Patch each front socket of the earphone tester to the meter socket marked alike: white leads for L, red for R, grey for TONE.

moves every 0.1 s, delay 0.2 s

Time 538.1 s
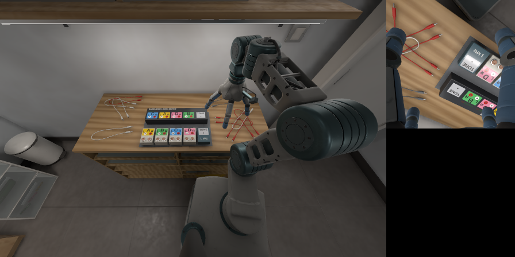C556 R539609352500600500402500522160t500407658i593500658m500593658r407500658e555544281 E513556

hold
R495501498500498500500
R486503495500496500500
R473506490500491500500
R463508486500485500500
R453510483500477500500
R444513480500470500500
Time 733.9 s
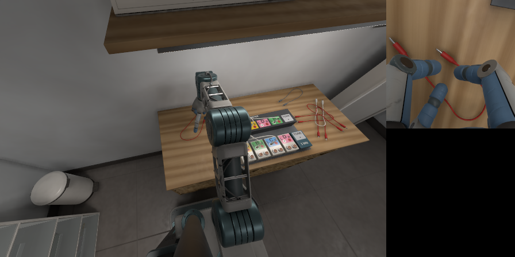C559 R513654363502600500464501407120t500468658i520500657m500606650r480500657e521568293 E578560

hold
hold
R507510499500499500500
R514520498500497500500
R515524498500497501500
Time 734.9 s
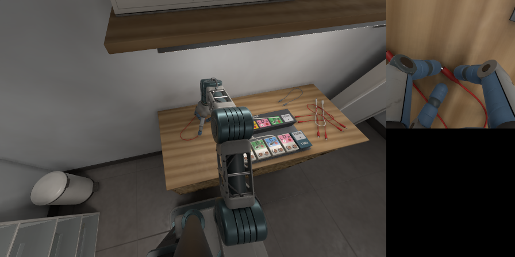C559 R518664364500600501472501404120t500468658i520500657m500606650r480500657e526572297 E578560

R500503500e496503501
R500503500t500499499
hold
Rt500498499
Rt500498500
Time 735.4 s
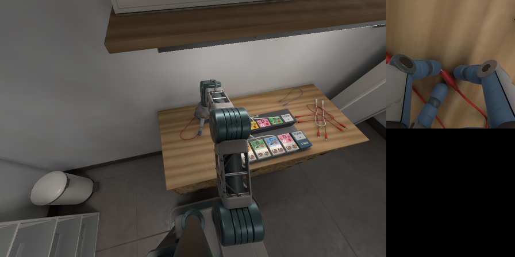C559 R518666364500600501472501404120t500468657i520500657m500606650r480500657e525573297 E578560

Rt500498501
Rt500499502i501500501r500500501
Rt500501502i492500500r508500500
Rt500502502
Rt500504501
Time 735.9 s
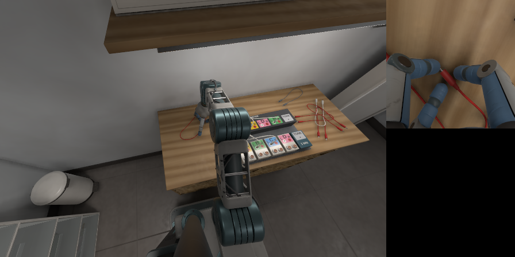C559 R518666364500600501472501404122t500466658i520500657m500606650r480500657e524573297 E578560

Rt500504500
Rt500503498i496500499
Rt500502496i495500499
Rt500501495
Rt500499496r503500499
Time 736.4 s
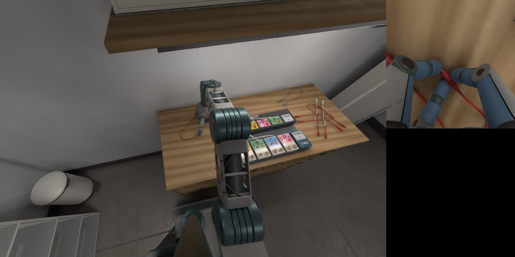C559 R518666364500600501472501404119t500469658i513500658m500606650r486500658e524573297 E578560

Rt500498499
Rt500498502i497500499
Rt500499503
Rr504500498
hold
R500502499t500500501i496500499
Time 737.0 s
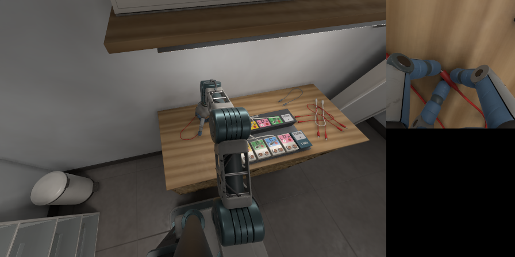C559 R518666364500600501472501404120t500467656i512500658m500606650r486500658e524573297 E578560

R500498499499504500500
R500493499499509500500
R500489500500517500500
R500489500500522500500
R500493500500524500500
